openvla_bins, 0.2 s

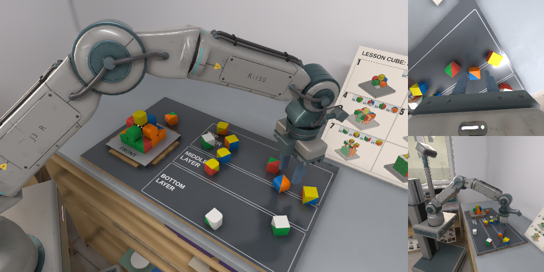R 200 82 674, 0 76 65, 41 59 -69, 38. Camera 1351, 1 -76 -65

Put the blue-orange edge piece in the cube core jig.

128 129 130 128 128 128 89
